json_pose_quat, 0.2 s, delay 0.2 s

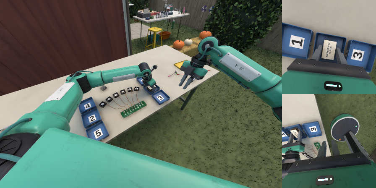R 560 -112 199, -22 19 -96, -67 -75 0, 19. L 679 77 27, 29 -24 -93, -64 -76 -1, 47. Camera 131 20 567, 63 17 -76, 25 -97 0
{"right": {"position": [0.560, -0.112, 0.199], "rotation": [0.052, -0.924, 0.352, 0.140], "gripper": 0.019}, "left": {"position": [0.679, 0.077, 0.027], "rotation": [0.063, 0.922, -0.337, 0.180], "gripper": 0.047}}

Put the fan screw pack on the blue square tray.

{"right": {"rotation": [0.051, -0.924, 0.352, 0.140]}, "left": {"position": [0.679, 0.076, 0.033], "rotation": [0.061, 0.923, -0.336, 0.176], "gripper": 0.050}}
